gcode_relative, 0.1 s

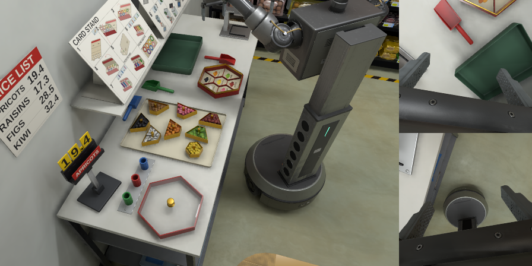R 617 -140 203, 0 0 -100, 0 -100 0, 110. L 550 346 299, 0 0 -100, 0 100 0, 110. Base. Camera -855 1000 1186, 58 -23 -78, -38 -93 -1

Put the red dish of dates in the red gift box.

T1 G91 G1 X0.4 Y0.4 Z0.7
T2 G91 G1 X-0.5 Y0.8 Z-0.4
M100 (base) 0.0 0.0 3.6
